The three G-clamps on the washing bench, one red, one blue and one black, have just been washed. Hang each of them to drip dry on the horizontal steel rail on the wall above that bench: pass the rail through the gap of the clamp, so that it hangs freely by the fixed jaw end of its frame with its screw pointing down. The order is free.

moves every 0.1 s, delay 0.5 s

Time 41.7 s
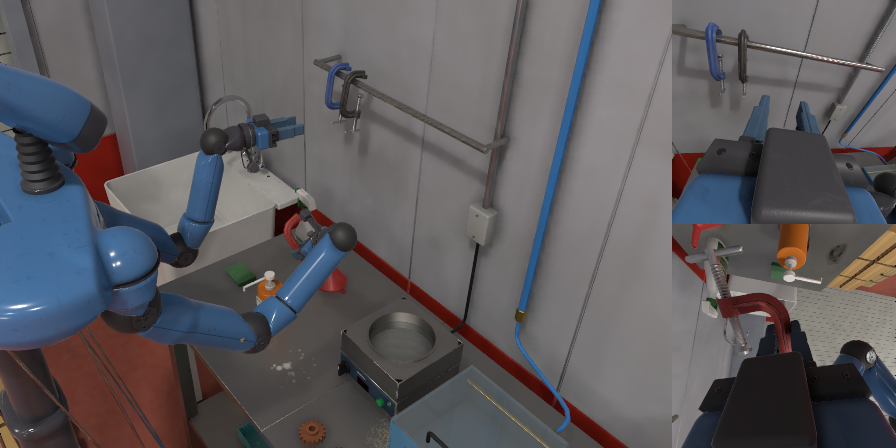C535 R477769608448561560438522425021e455766523 L478696638589501545545499411040e397768595

R503460519502510514500 L497509487
R504464517502510515500 L498509489500502501500
R504468515503511515500 L499509491500502501500
R505474512503510514500 L499508492
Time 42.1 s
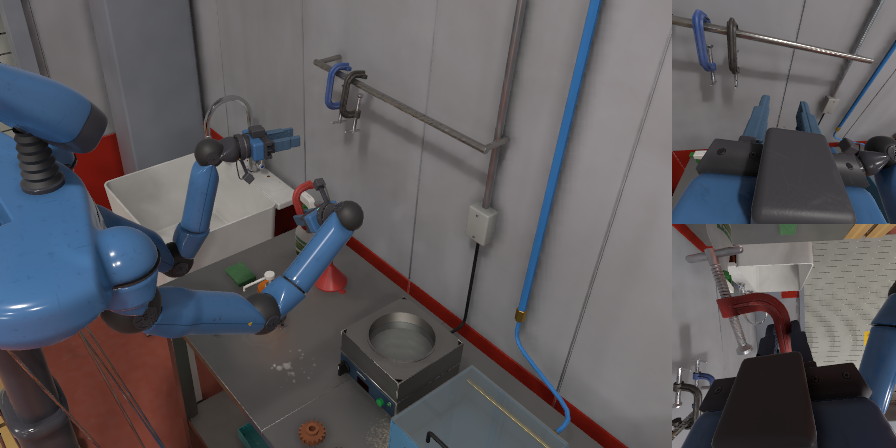C535 R479748619447546571423508437021e459758528 L476701631591502541541499409040e394773591

R505479509502508513500 L499506494500501500500
R502488505501505508500 L500503497
R500495501501502502500
L499499499
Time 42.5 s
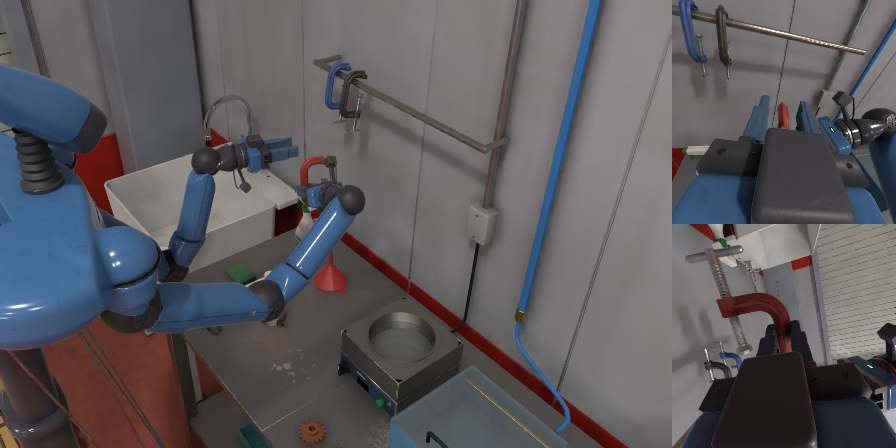C535 R481734627449534579415492448021e461753531 L475705627592502539539499408040e392775589

hold
hold
hold
R499498498 L499499498
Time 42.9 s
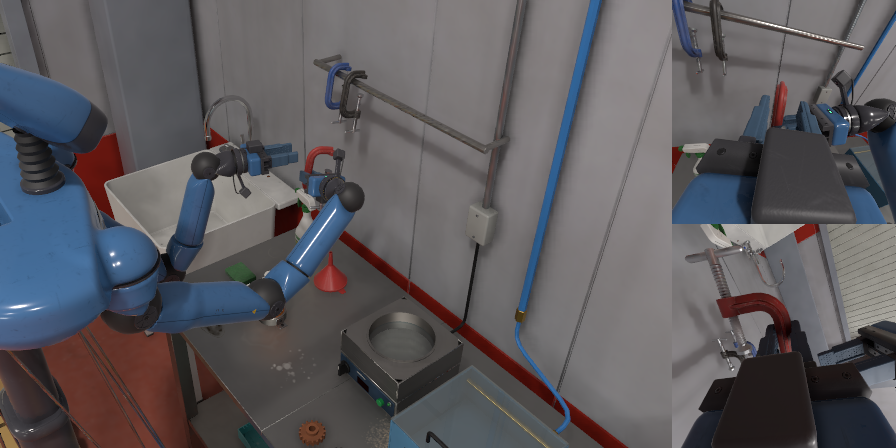C535 R483727630453525585412479457021e461752531 L476707625593502538538499407040e390777587

R498498498
hold
L499499499
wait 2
L506499502501500501500
L514500506502500502500
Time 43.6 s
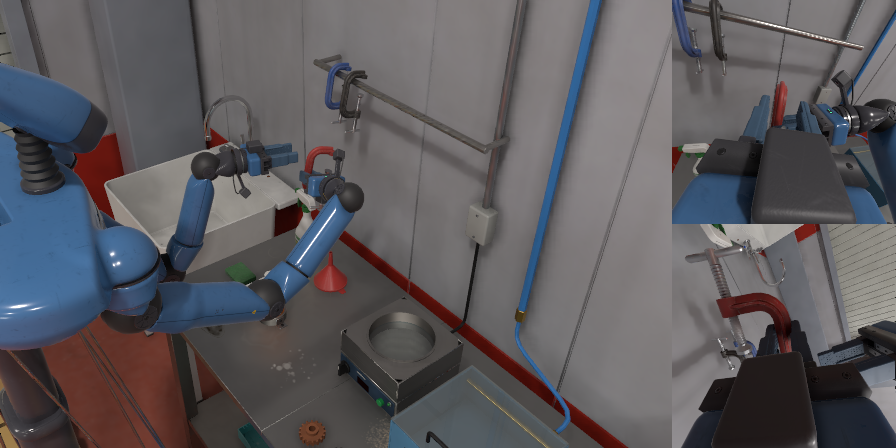C535 R483727630453525585412480457021e461752531 L475707625593502538538499407040e390777587

L521500508
L525501510
L526500510
L524500510
L519500508
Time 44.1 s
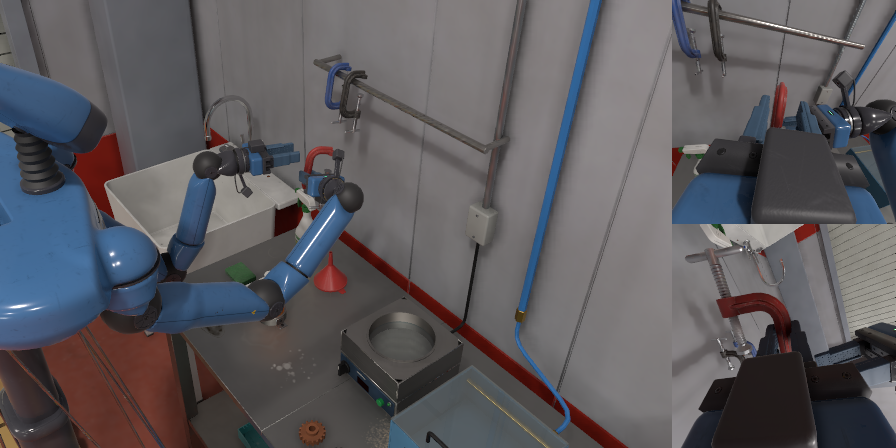C535 R482727630453525585412480457021e461752531 L479707626593503538538501407040e392776588

L514500506
L508499503
L504499501
hold
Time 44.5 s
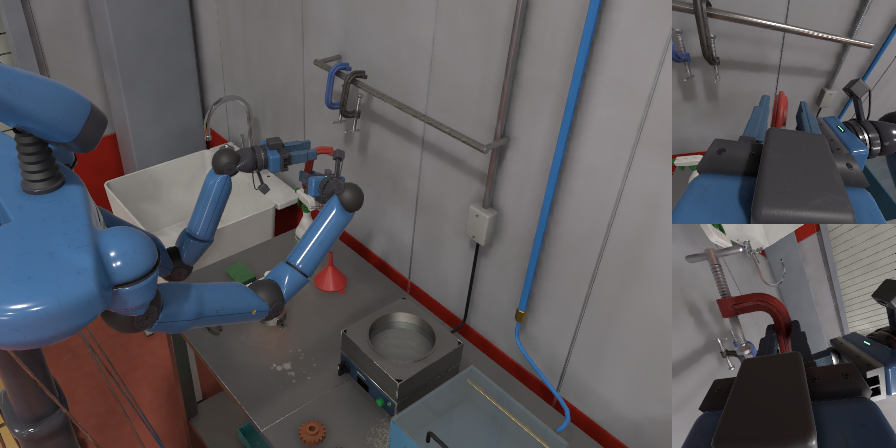C535 R483727630453525585412480457021e461752531 L490707631593503537537501407040e396772589

hold
L499499499500500500460
hold
hold
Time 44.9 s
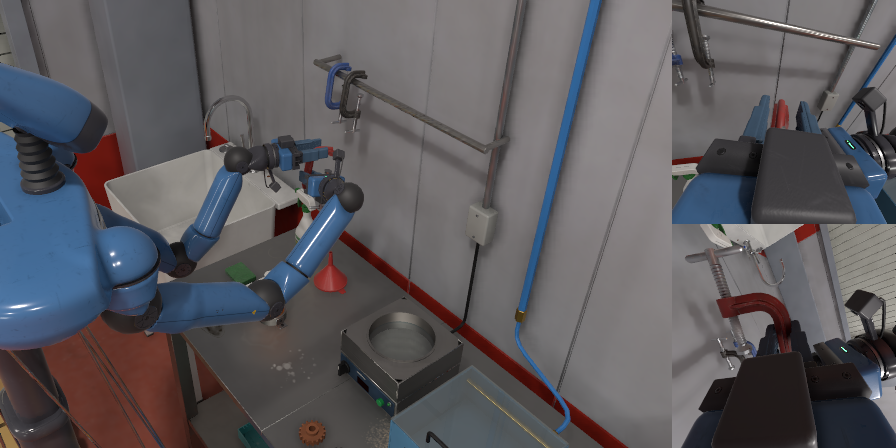C535 R482727630453525585412480457021e461752531 L495708633593503538538501407040e398770590

hold
hold
hold
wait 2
R499499500500500500523
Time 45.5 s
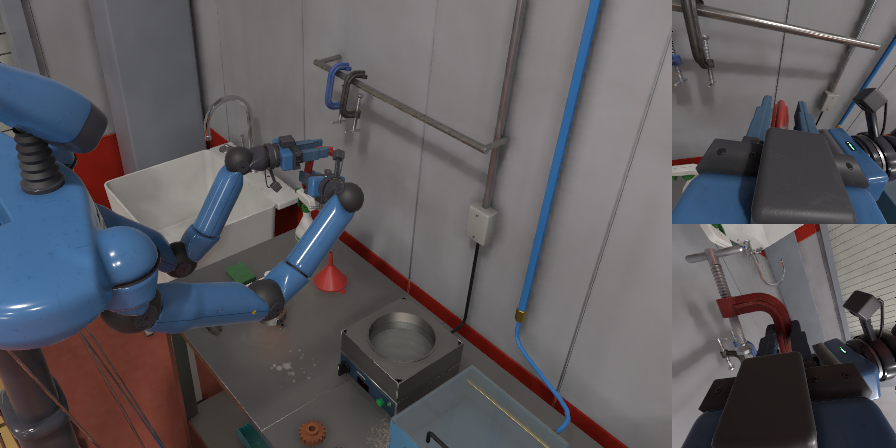C535 R482727630453525585412480457021e461752531 L495708633593503538538501407028e398770590

hold
hold
hold
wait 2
R500499497
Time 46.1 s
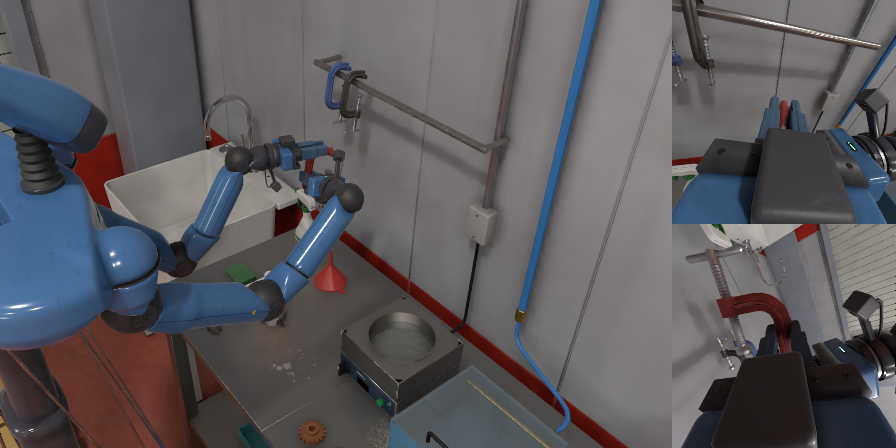C535 R483728630453524585412479457021e461753531 L495708633593504538538502407016e398770590

R502498493
R505497488
R508495483
R510494480 L502491507501499500500
R511493479 L506479522501497500500
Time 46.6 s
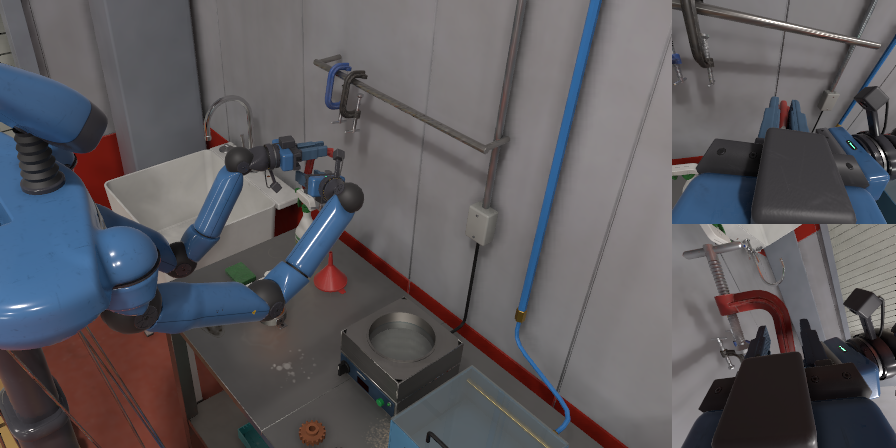C535 R483727630453524585412480457044e461753531 L495708633593504538538501407016e398770590

R509494482 L511470533500495500500
R507497488 L516466537500493500500
R503498493 L518465537500492499500
L519464535499491499500
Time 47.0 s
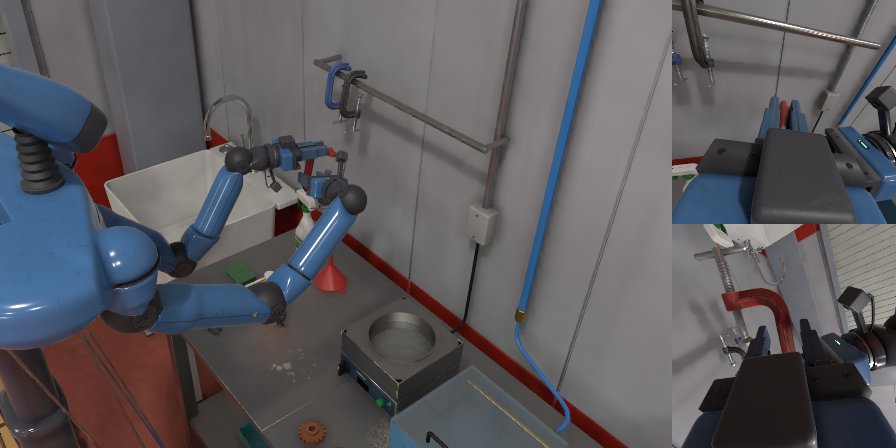C535 R486726624453524585412480457044e463753528 L496708633593504538538502407016e399769591

L519464534499491499500
R499499499 L519463533499491499500
L517464531499492500500
L514466527500494500500
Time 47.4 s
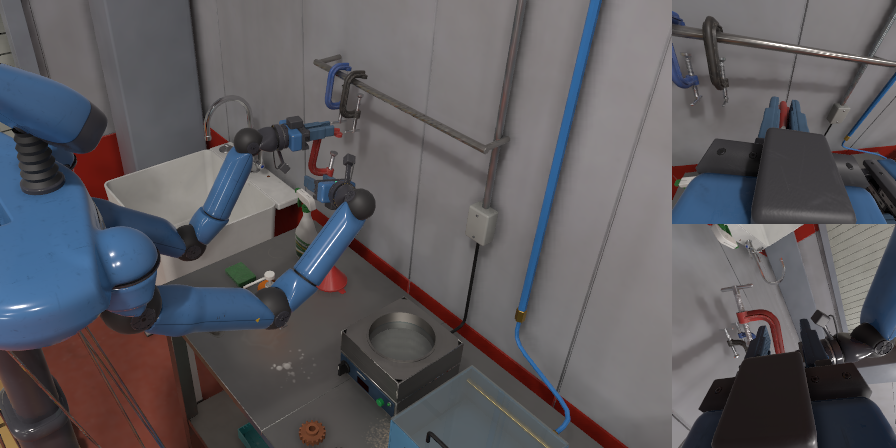C535 R490724617453524585412480457044e465754525 L502695648589503546545502411016e408754599

L509475520500496499500
L503488508
L499496500
hold
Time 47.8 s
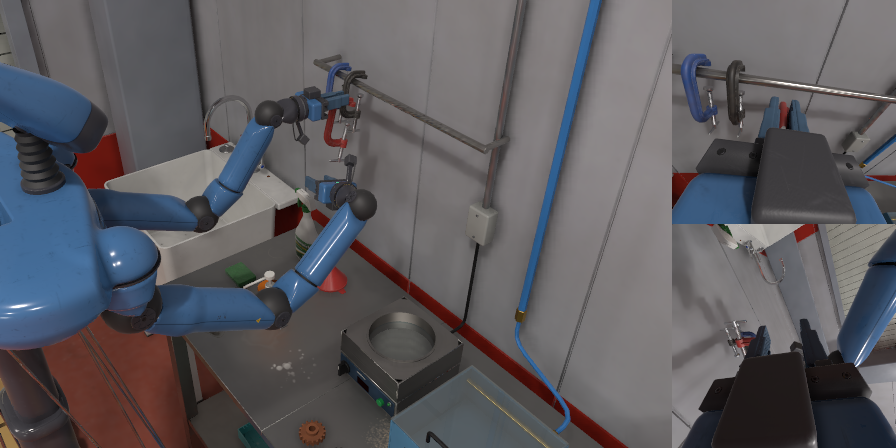C535 R490724617453524585412480457044e466754525 L510682662583503556556501417016e414739603

hold
hold
L506499504
L512500510
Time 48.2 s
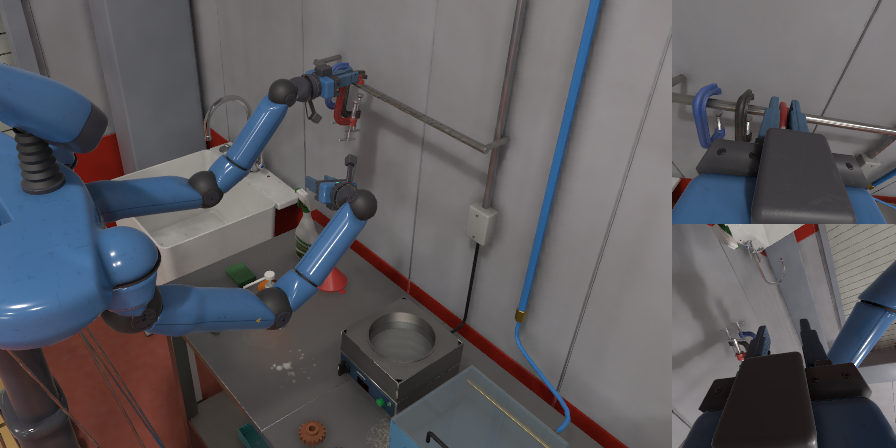C535 R490724617453524585412480457044e466753525 L515672671579503561561500421016e418724606

L516502513
L519504515
L520505515
L518506513
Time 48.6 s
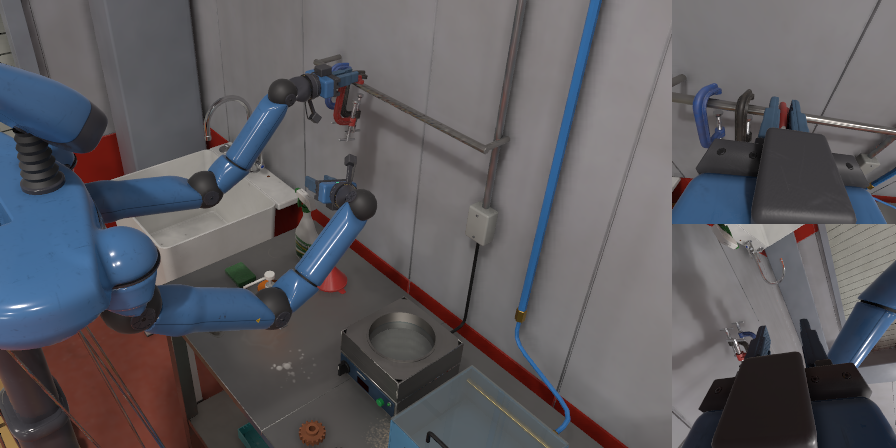C535 R490724617453524585412480457044e466753525 L516672671579503561561500421016e418723606

L513506509
L508505505
L503503502
L500502500
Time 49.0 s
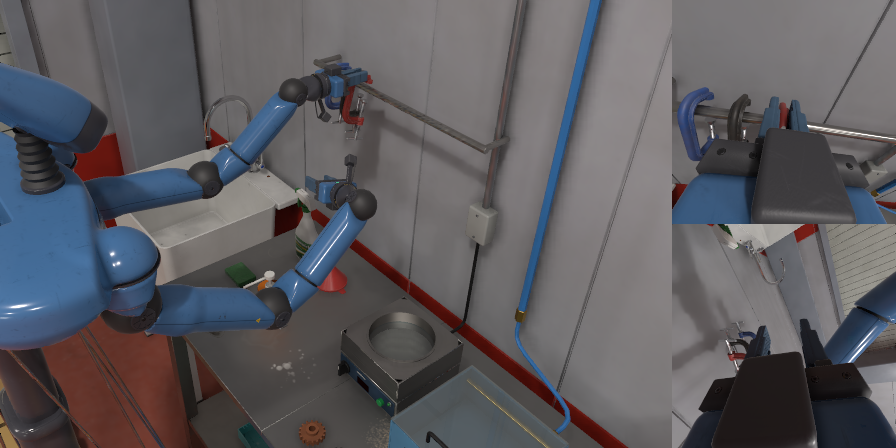C535 R490724617453524585412480457044e466753525 L524674678579502561561500421016e419713608

L499502499
L499502499500500500524
L499500499
hold
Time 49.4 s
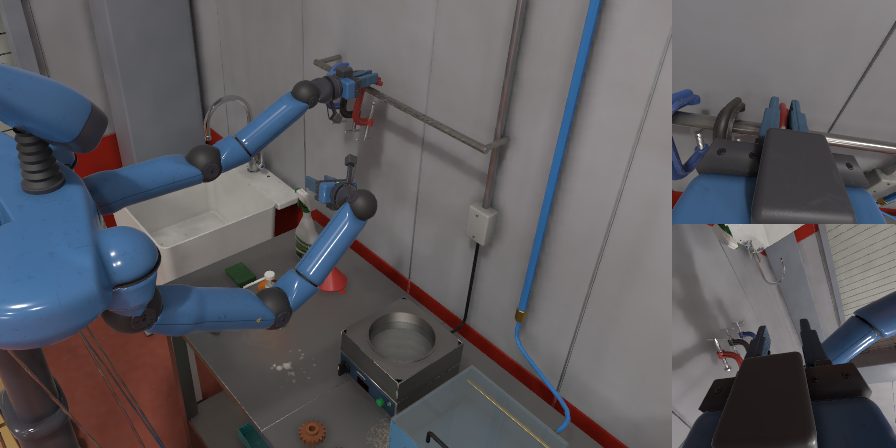C535 R490724617453524585412480457044e466753525 L530678682579503561561500421016e419705608

hold
hold
hold
hold
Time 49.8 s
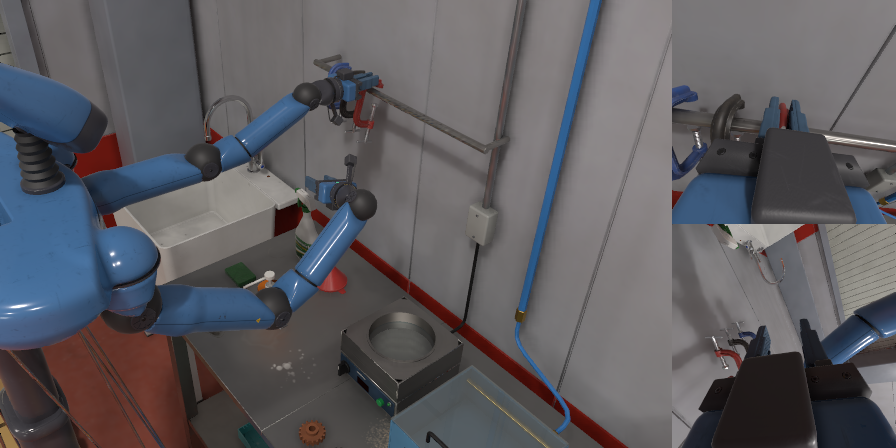C535 R490724617453524585412480457044e466753525 L530679683579503561561500421017e419705608

hold
hold
hold
L496498496
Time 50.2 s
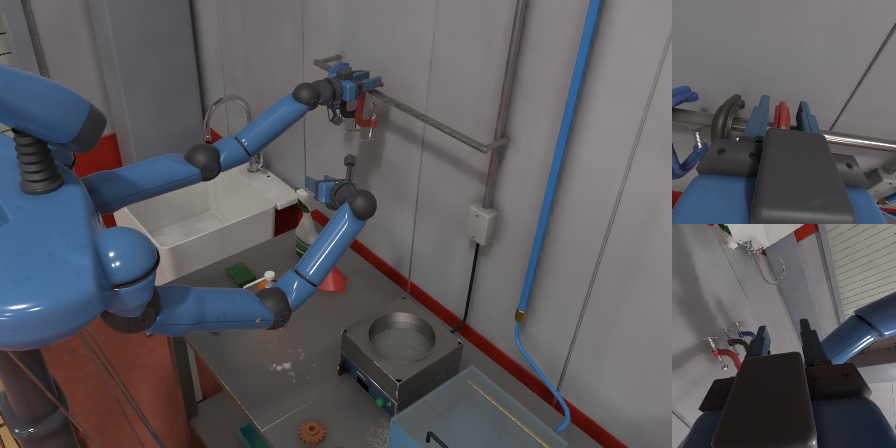C535 R489724617453524585412480457044e466753525 L530679682579503561561500421040e419705608

L491497493
L485497488
L479497484
L473498479
L470498476
